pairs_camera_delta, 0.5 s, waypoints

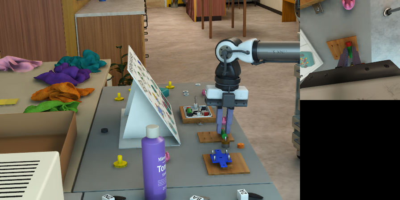R 206 81 1337, -4 96 29, 100 3 3, 14. Base. Camera 497, -4 -96 -29

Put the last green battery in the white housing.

position x=-4 y=-25 z=+15 rotation rx=-0.7 ry=-14.3 rz=-4.2 grip=-4 | base forward=+0 left=+0 turn_left=+0.0
